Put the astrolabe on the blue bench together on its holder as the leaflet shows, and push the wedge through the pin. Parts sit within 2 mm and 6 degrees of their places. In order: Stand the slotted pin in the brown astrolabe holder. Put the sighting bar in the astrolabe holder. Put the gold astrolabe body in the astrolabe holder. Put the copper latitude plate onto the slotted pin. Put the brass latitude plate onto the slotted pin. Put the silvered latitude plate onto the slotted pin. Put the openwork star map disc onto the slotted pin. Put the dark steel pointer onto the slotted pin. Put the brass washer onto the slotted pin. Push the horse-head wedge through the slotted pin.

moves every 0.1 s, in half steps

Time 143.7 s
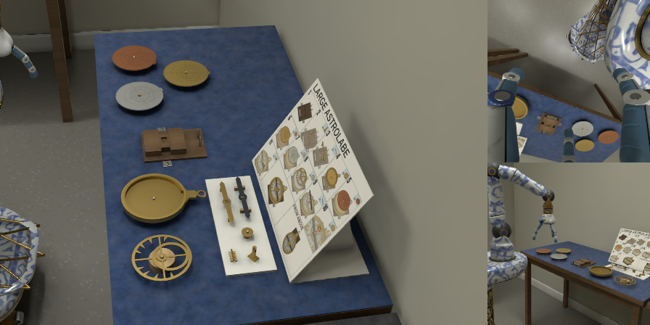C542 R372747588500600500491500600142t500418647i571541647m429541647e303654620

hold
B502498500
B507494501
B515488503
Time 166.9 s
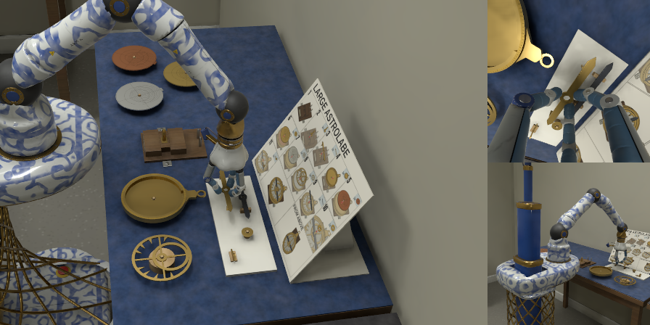C542 R507800562500600500598500519020t500479647i514509645m486509646e448682580

R459474552
R447476566
R441484575
R437492580
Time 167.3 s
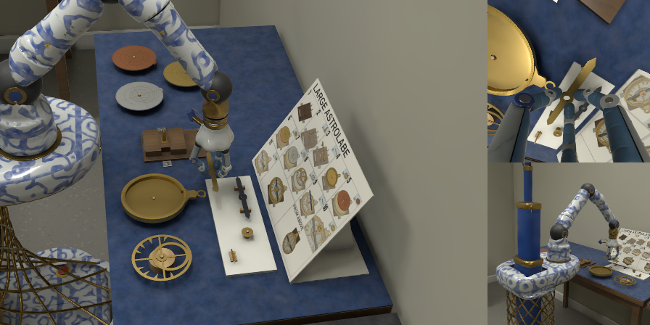C542 R498795575501600500598499519020t500479647i514509645m486509646e440674586

R435496581t500504498i500497499m502498498
R435498584501498502500
R435498584
R435498584
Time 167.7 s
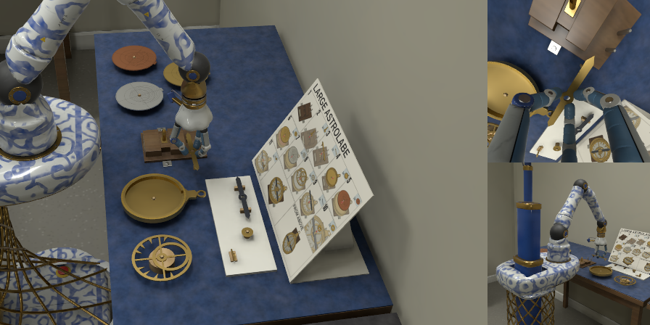C542 R484795593501600500598500519020t500479647i514509645m487509645e431668593

R435498581e459484540
R435498581m500498500
R439498579
R449504565
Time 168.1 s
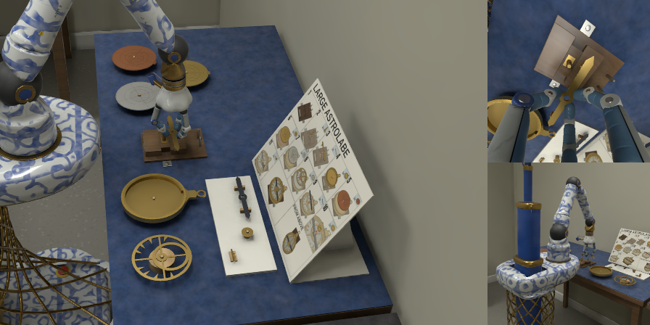C542 R471794610500600499598500519020t500479647i514509645m487509645e422665601

R462508548
R478514528
R490518514
hold
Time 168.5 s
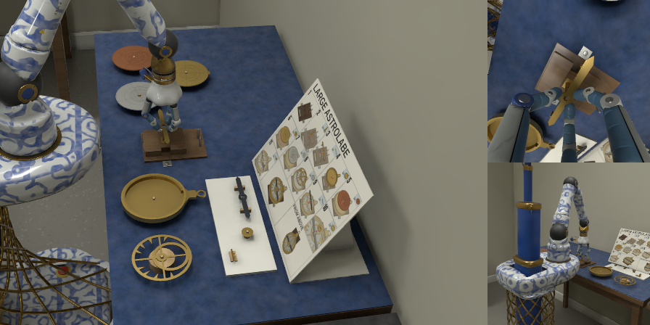C542 R466797617500600499598500519020t500479646i514509645m487510646e421666605

R500504500
Rt500505498i499499499m501496499
hold
hold
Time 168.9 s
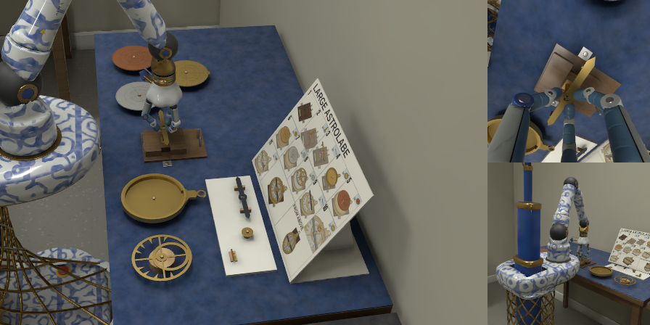C542 R466798617500600500598500519020t500480646i514509645m486509646e422666605

Rt500504499i498498500m502498499
hold
hold
hold
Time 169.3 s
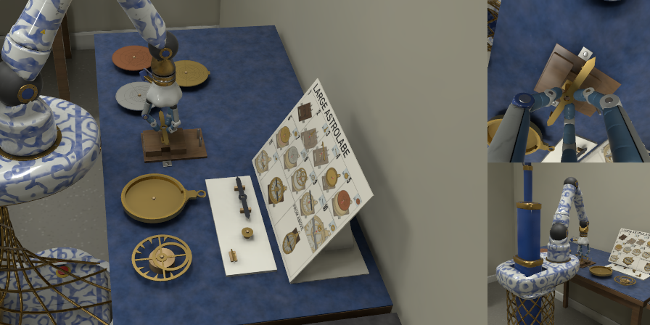C542 R466798617500600500598500519020t500480647i514509646m487509646e422666605

R500504500
R502508499
R502510499
R500510500
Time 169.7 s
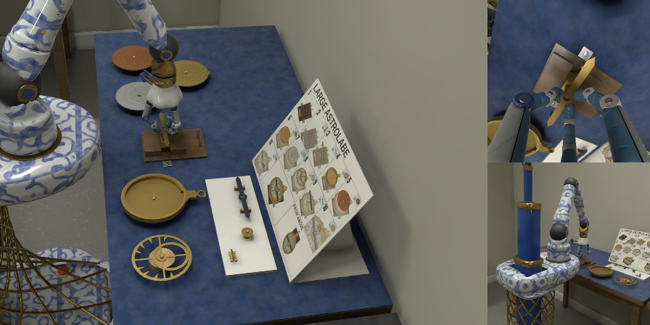C542 R466799617500600500598500519020t500480647i514509646m487509646e423667605

R500512500
R500514500
R500516500
R500518500
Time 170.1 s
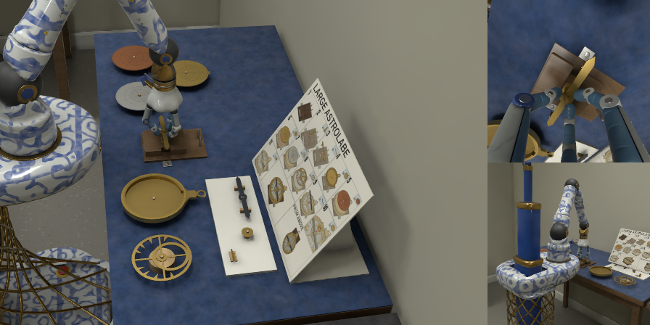C542 R466802617500600500598500519019t500480647i514509646m487509646e425669606

R500518500
R500516500
hold
R500502500
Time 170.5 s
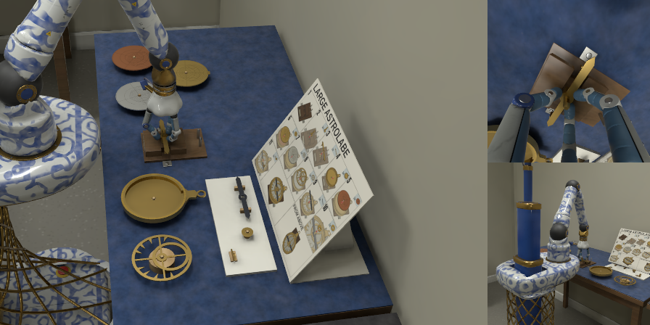C542 R466806617500600500598500519019t500480647i514509646m487509646e427670607

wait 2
Rt500502499i499499499m501499499
Rt500501500i499500500m501500500
Rt500499500i501500500m499500500
Rt500498500i502501500m498501500
Rt500497500i503501500m497501500
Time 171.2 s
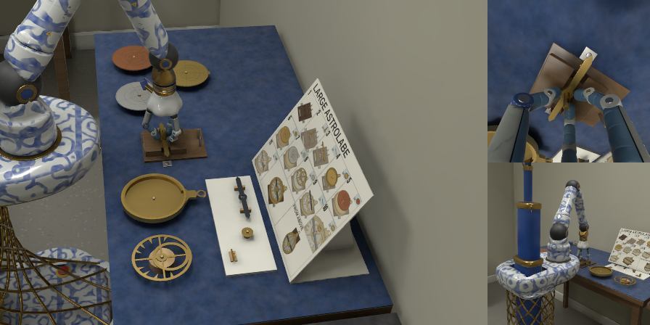C542 R466806617500600500598500519022t500478647i514510646m486510645e427670607

Rt500496499i505503500m495502500
Rt500492500i510504501m490504501
Rt500494500i509504501m491504501
hold
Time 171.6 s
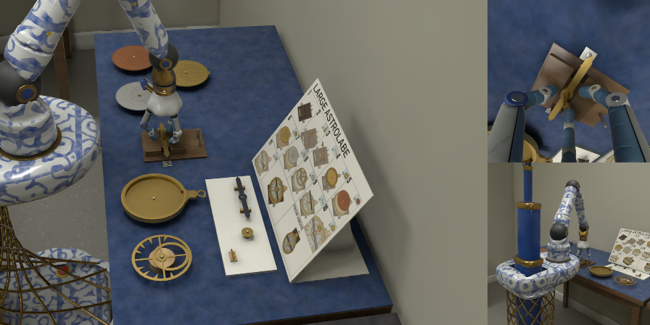C542 R466806617500600500598500519040t500470647i523514647m477514646e427670607

hold
Rm498500500
Ri501500500m499500500
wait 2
R500486500
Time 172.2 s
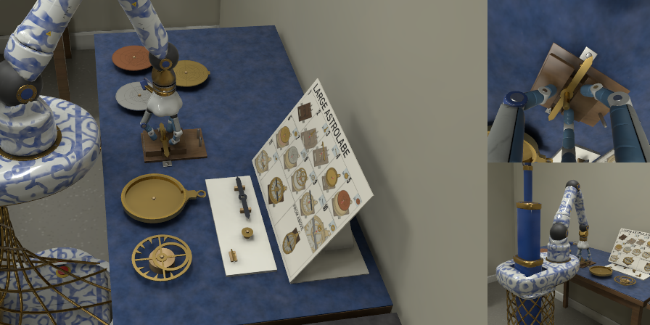C542 R466805617500600500598500519043t500470647i525515647m475515647e427670607

R499470498t500498500i502501500m498501500
R498450494t500492500i507504500m493504500
R498440482t500487500i512507500m488507500
R497454447t500484500i515508500m485509500
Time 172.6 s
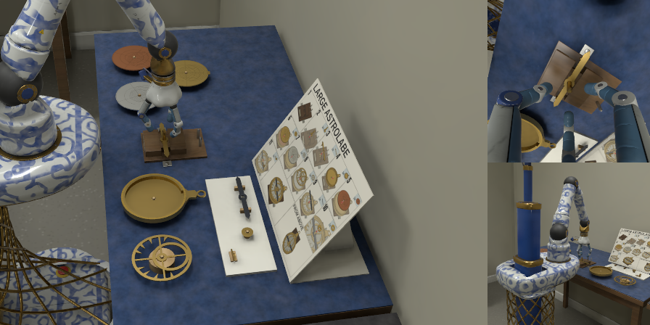C542 R466795615500600500598500520062t500460647i533520647m467519647e421665603

R497478412t500483500i516509500m484509500
R498496392t500482500i516509500m484509500
R498502388t500482500i516509500m484509500
R497502386t500482500i516509500m484510500
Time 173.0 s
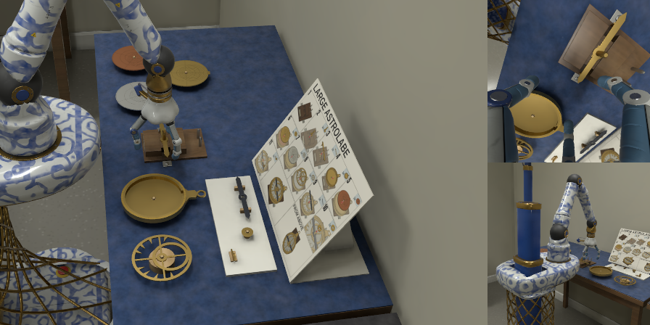C542 R465794592500600500598500520106t500438647i553530647m447530647e420662593

R495502387498502501500t500485500i516509500m484510500
R495502387t500485500i516509499m484509499
R497504391
R499510401t500492499
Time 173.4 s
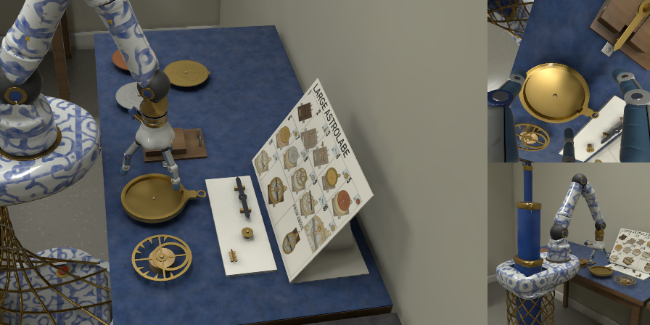C542 R464794569500600500598500519142t500420647i571540646m430541646e421662582

R498518418
R500526451t500499499
R499528477
R501518494
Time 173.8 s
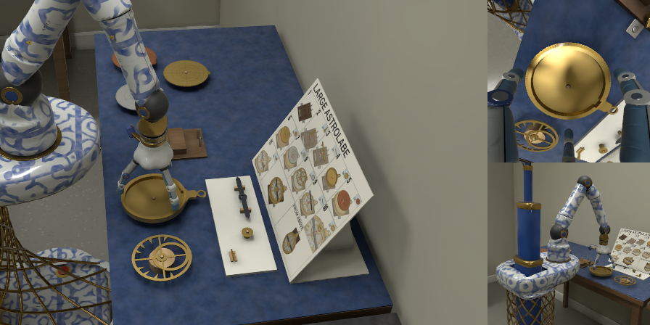C542 R463800560499600500598501519142t500418646i571541646m429541646e427664576

hold
hold
hold
Rt500498500i501501500m499501500
Rt500491496i508505496m492505496
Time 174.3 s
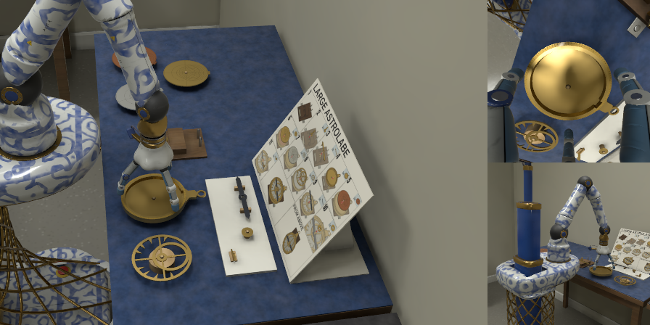C542 R464800560500600500598500519142t500417646i572541646m428542646e428665576

Rt500481489i516510490m484509490
Rt500477483i521512484m479512484
Rt500481485i517510486m483510486
hold
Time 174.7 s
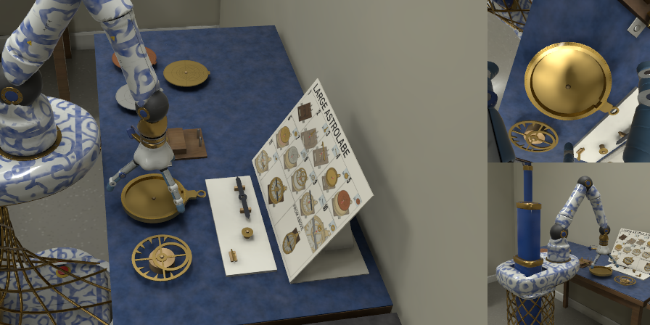C542 R464800560500600500598500519142t500393629i593554631m407553631e428665576

Rt500497496
Rm498501498
hold
R498504501t500505504i495497503m505497503
R496512500500502500500t500506506i490494507m511494508
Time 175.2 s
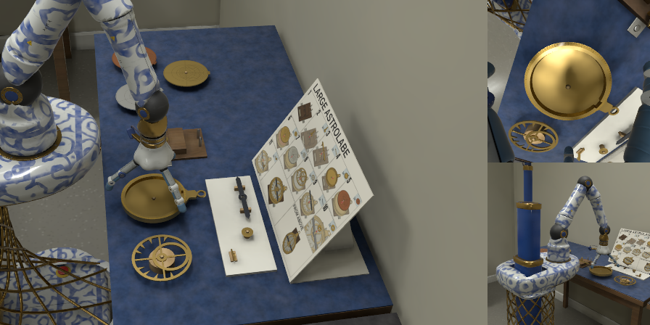C542 R463800560500600500598500519142t500393628i594554630m406554630e428665576

R494520502t500506506i490494507m510494507
R497526502t500504504i496498502m505497503
R498528501t500506504i497498502m503498502
R500530500t500507504i494496504m509495506
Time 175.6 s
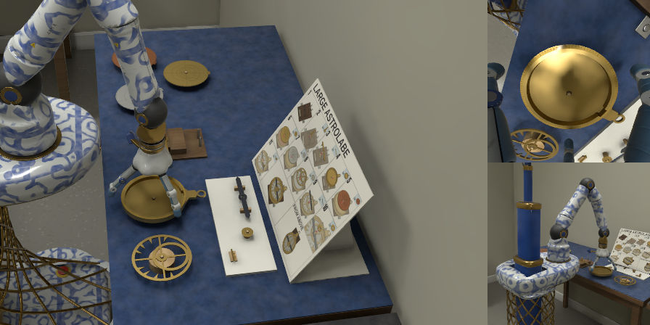C542 R463805560500600500598500518142t500400635i585549636m416549636e432668575

R500526500t500502502i499499501m501500501
R500522500t500503502i494497504m504497503
R498514501t500499500i502501499m496502498
R500506500
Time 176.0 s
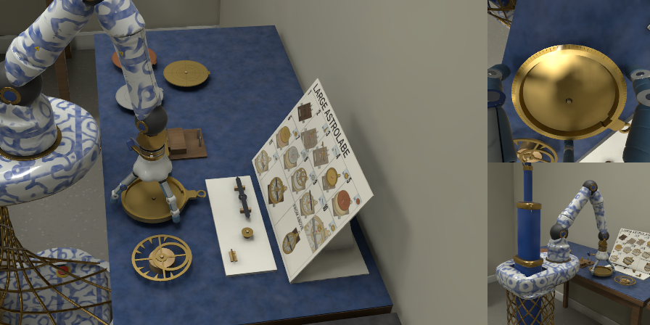C542 R463810560500600500598500518142t500404638i581547639m419547639e436670573

Rm497502498
hold
Rt500503502i497499502m504498503
Rt500506504i495498504m505497504
Rm505497504
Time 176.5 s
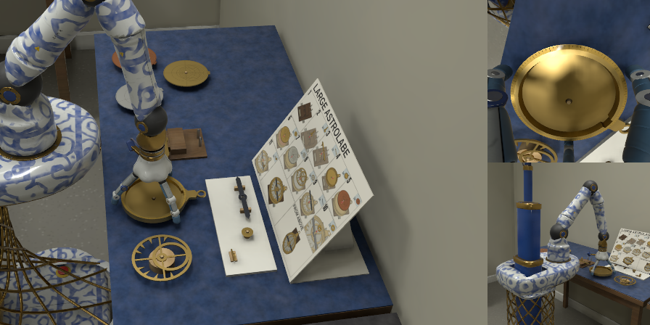C542 R463810560500600500598500518142t500407640i581547640m420546640e436671573

Rt500504503i496497503m505497503
Rt500503502i495497503m505497503
Rt500503502i495497503m504498503
Rt500504502m499501499
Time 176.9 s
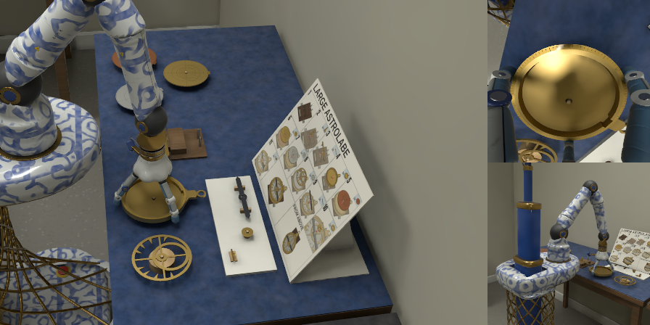C542 R463810560500600500598500518142t500411643i577544643m423545643e436671573

Rt500503502i501501499
R499500498500502500500t500503502i502501499
Rt500504502i492495504m509495505
R500500500t500518505i473484509m528484510
Rt500533507i455474509m545474509
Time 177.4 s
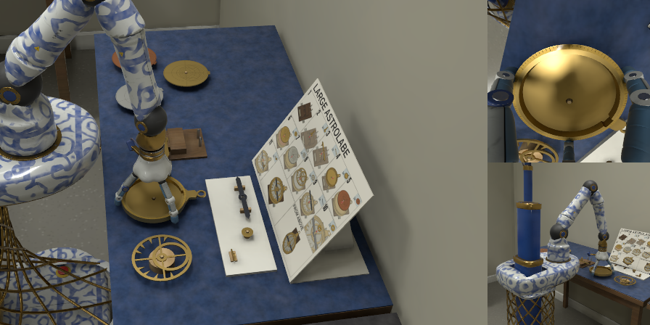C542 R463810560500600500599500517142t500415644i575543643m425543643e436670573

Rt500537506i451472506m549472506
Rm549472506
hold
hold
Rm548472506
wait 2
R500498500
R500492500
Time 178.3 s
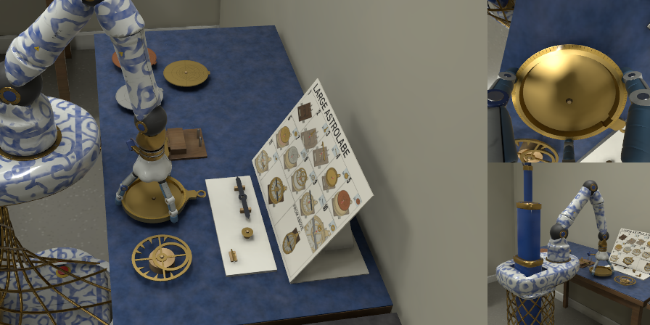C542 R462810560500600500599500517142t500416644i574543643m426543643e436670573

R500488500
R500480500
R500468500
R500460500
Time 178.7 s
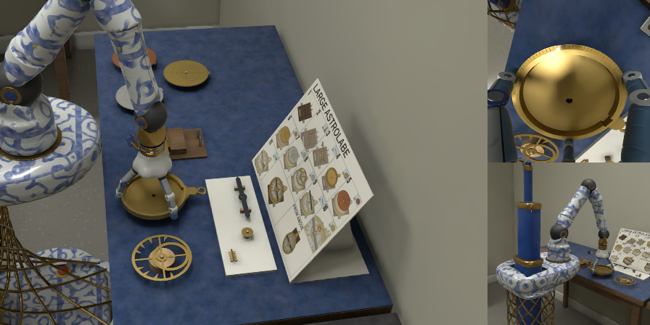C542 R462806560500600500599500517142t500416644i574543644m426543644e433668574

R500458500
R500466500
R500480500
Rt500536506i453472506m547472506
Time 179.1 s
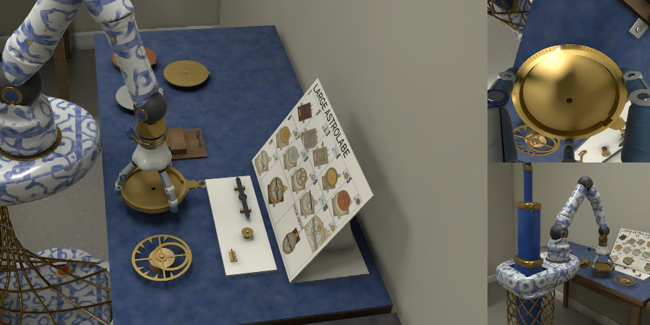C542 R463801560500600500599500517142t500416644i574543644m426543643e428665576

hold
hold
R500488512
R500482526
R500474549
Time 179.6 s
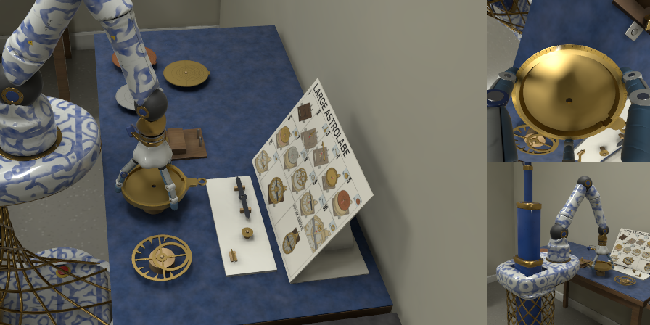C542 R463800563500600500599500517142t500416644i574543644m426543643e427664578

R500470568
R502472582502500499500
R501480587
R502486589e485500547
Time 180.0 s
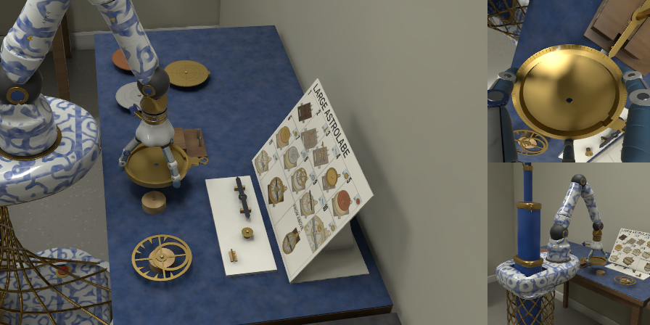C542 R463796579500600500599500517142t500416644i574542644m426543643e422662586

R503490591t500537506i454472506m546472506e487502546
R503492591
R503494591
R503492591
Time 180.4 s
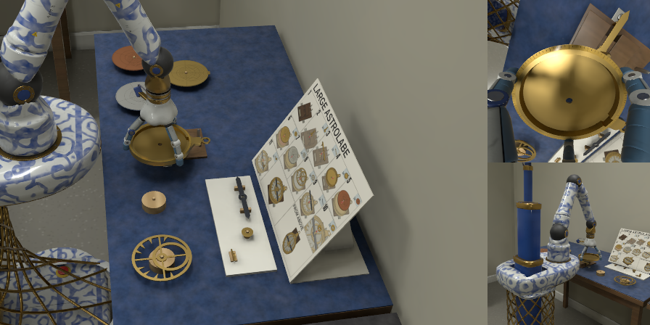C542 R464795598500600499599500517142t500416644i574542644m426543643e420663596

R502492589502498499500
R501496577
R503502564
R502508541
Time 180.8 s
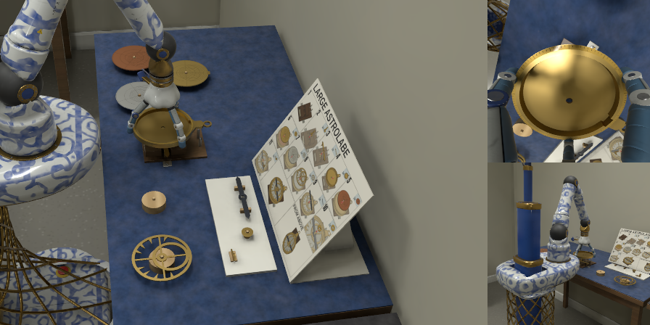C542 R465796615500600500598500517142t500416644i574542644m426543643e420665603

R499512517
R499508503
Rt500538506m545471506
hold
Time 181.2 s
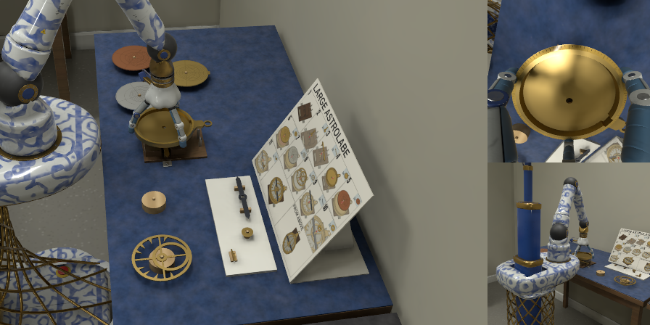C542 R465799617500600500598500517142t500416644i574542644m426543643e422666605

hold
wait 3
R500496500
R500498500
R500500500
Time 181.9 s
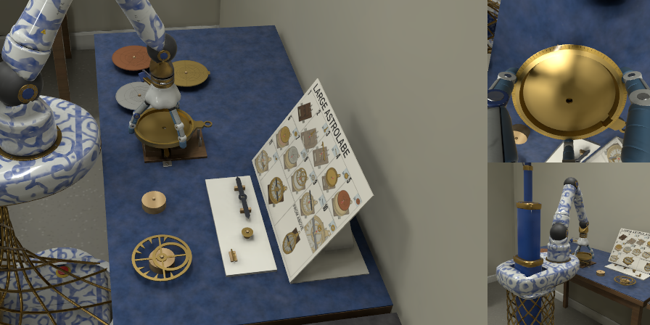C542 R465799617500600500598500517142t500416644i574543644m426543643e422667605

R498500501
R498500501500500500500
R500504500
R500508500t500539506i455472506m544472506
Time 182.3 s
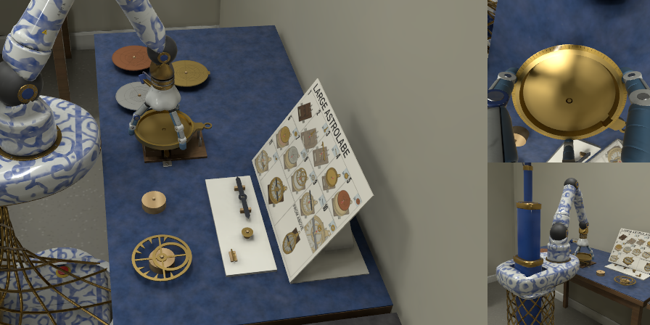C542 R465801617500600500598500517142t500416644i574543644m426543643e423667606

R500510500
R499512498
R500512500
R500514500
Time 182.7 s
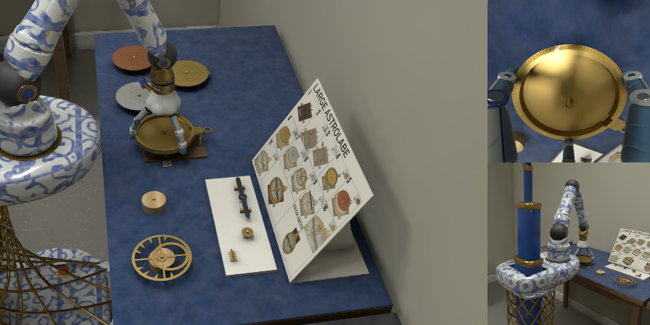C542 R465805617499600500598501517142t500416644i574543644m426543643e426670607

R500512500
R499512498
R499510498
hold
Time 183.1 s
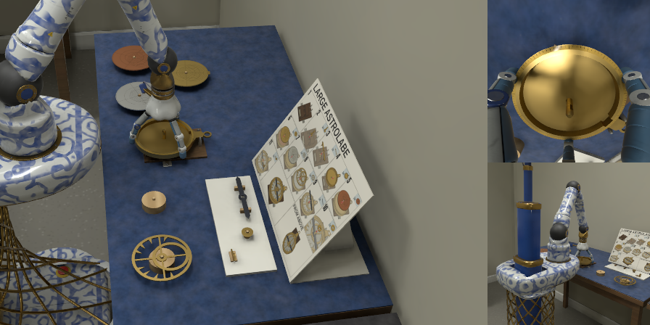C542 R465809617499600500598501517142t500416644i574543644m426543643e429672608

R500496500
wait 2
R500500500500500500500t500520505i478486507m522486507
Rt500499500i500500501m500500501
Ri501500500m499500500
Rt500499500i501500499m499500499
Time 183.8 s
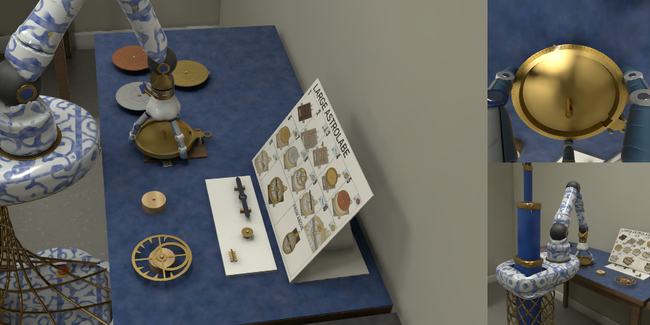C542 R465809617500600500598500517142t500413643i577544643m423544642e429672609

Rt500500501i500500499m500500499
Rt500499500i501501499m499501499
Rt500490493i509505493m492505493
Rt500486490i514508490m487508490
Rt500491494i510506493m491506493
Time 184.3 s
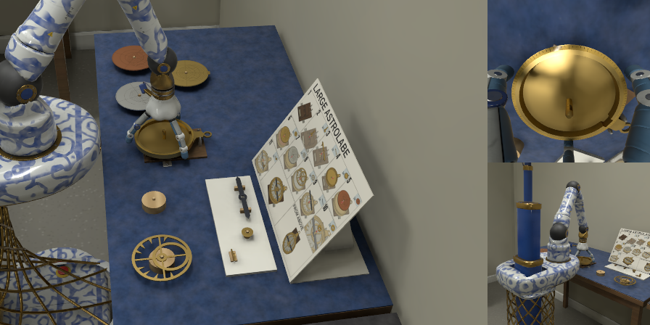C542 R465809617500600500598500517142t500404638i584548637m416548637e429672608

Rt500498498i503502497m497502497
Rt500502501i498499501m502499501
Rt500502501i496498502m503498502
Ri497498503m502499502
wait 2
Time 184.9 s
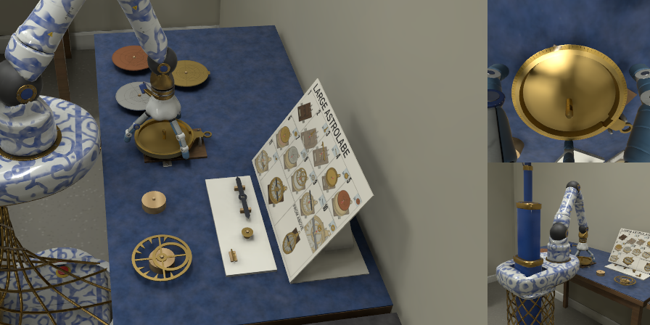C542 R465809617500600500598500517142t500403637i585549637m415549636e429672608

R500488500
R499474498
R499452498
R498438504t500502502i497498503m502499502
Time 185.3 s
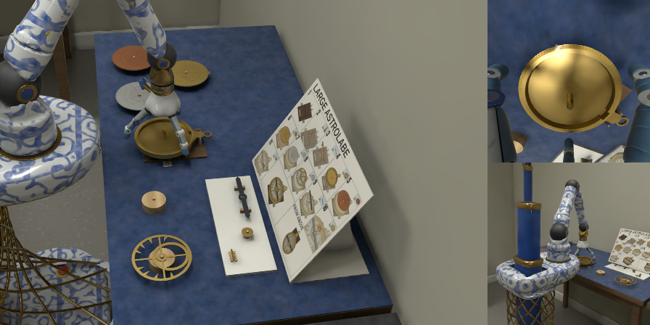C542 R465803617500600500598500518142t500403637i584548637m416549637e425669607

R492440524500504500500t500508505i492496506m506496505
R483456548498508501500t500512508i489494508m510494508
R476476574498512501500t500511507i494497504m510494507
R470492592500514500500t500502501i495497503m504498503
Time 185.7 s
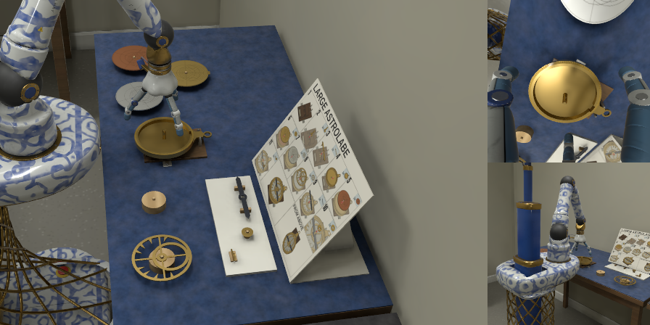C542 R462794626500600499599500512142t500414644i575544644m424544643e416665608

R469500600500516500500t500501500m503498502
R468502603500516500500t500501500
R468502603501516502500t500502502e475520554
R467502601503516501500t500501500i495497502m505497502
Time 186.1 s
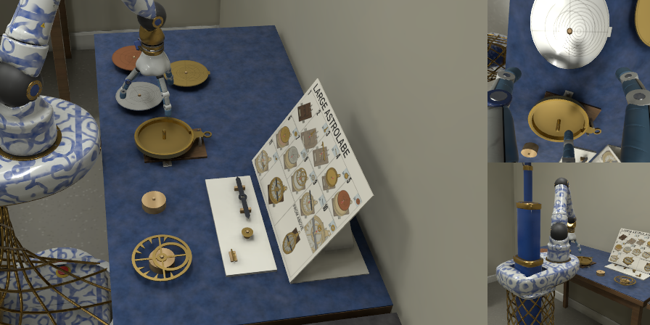C542 R456794648500600499600500501142t500415645i573542645m427542645e411668619

R467502601502516499500t500508503i486492505m514492505
R469502600502516499500t500501500i501500500m500501500
R470502602502516499500t500499500
R468502603502516499500i507504497m493504497
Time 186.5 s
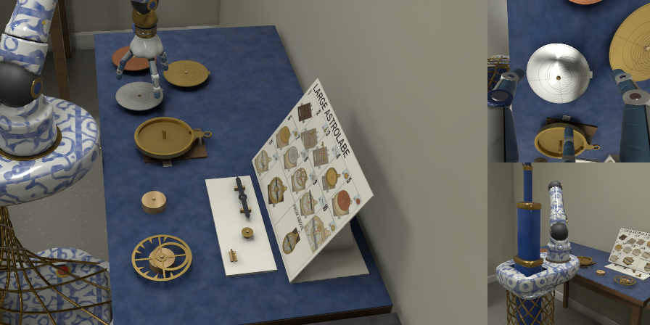C542 R449795669500600499599500489142t500418646i570540647m431540647e406674630

R468502603502514499500
R469500600503514501500
R470500602503516501500
R468502603502516499500
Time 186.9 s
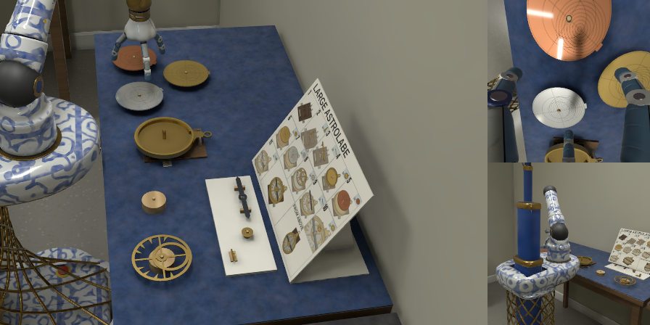C542 R443795691500600499597500478142t500416645i572542645m428542645e401682640

R468502603502516499500
R469504597502516499500
R474512583502514499500
R481522564503510501500
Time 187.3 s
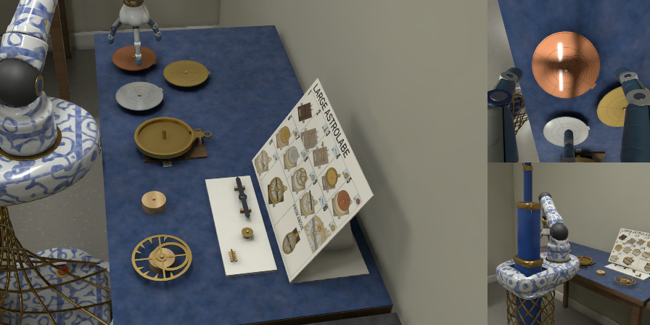C542 R436796711500600499594499467142t500416645i572542645m428542645e398694649

R488528538
R495528515
R499516503502500499500
R502506499
